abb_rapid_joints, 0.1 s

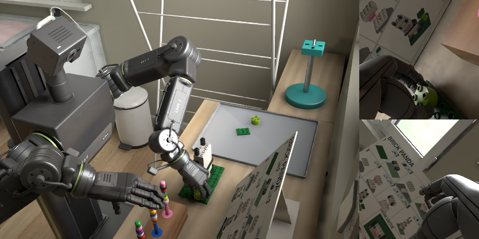R joints 147 78 -111 115 101 -61 17, 470 -281 286, 31 14 -94, 85 40 34, 81, tips 13 -10 103, 18 89 104, 3 90 105, -11 90 102, -24 88 86. L joints 118 12 -120 113 65 -65 90, 487 -13 27, 7 18 -98, -96 28 -2, 25, tips 13 -20 104, 20 -57 105, 5 -57 105, -8 -35 47, -18 -35 43. Torso joints 507. Base. Camera 771 -652 854, -36 70 -61, 91 40 -8
T_ROB_R: MoveAbsJ [147.3,77.8,-111.0,115.1,100.9,-61.4,16.9], vmax, fine, tool0;
T_ROB_R: g_MoveTo 80.6;
T_ROB_R: Set_thumb [12.5,-10.4,103.3];
T_ROB_R: Set_index [17.7,89.0,104.3];
T_ROB_R: Set_middle [3.3,89.6,105.3];
T_ROB_R: Set_ring [-10.5,89.9,102.2];
T_ROB_R: Set_little [-23.7,87.8,85.8];
T_ROB_L: MoveAbsJ [118.2,12.3,-119.7,112.8,65.0,-64.7,89.8], vmax, fine, tool0;
T_ROB_L: g_MoveTo 24.5;
T_ROB_L: Set_thumb [12.6,-20.0,104.4];
T_ROB_L: Set_index [20.5,-57.0,105.1];
T_ROB_L: Set_middle [5.5,-57.2,104.8];
T_ROB_L: Set_ring [-8.5,-35.3,47.4];
T_ROB_L: Set_little [-18.1,-34.7,43.2];
Set_torso [506.9];
Set_base [0.0,0.0,0.0];

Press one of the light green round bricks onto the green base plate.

T_ROB_R: MoveAbsJ [147.2,77.6,-111.0,115.0,101.0,-61.3,16.9], vmax, fine, tool0;
T_ROB_L: MoveAbsJ [117.5,12.1,-120.3,112.5,64.5,-64.5,89.8], vmax, fine, tool0;
T_ROB_L: g_MoveTo 9.1;
T_ROB_L: Set_thumb [18.6,-59.0,86.4];
T_ROB_L: Set_index [16.7,-36.2,97.1];
T_ROB_L: Set_middle [4.3,-38.4,95.0];
T_ROB_L: Set_ring [-8.5,-36.2,47.4];
T_ROB_L: Set_little [-17.8,-34.7,43.3];
Set_base [-0.2,0.1,0.0];
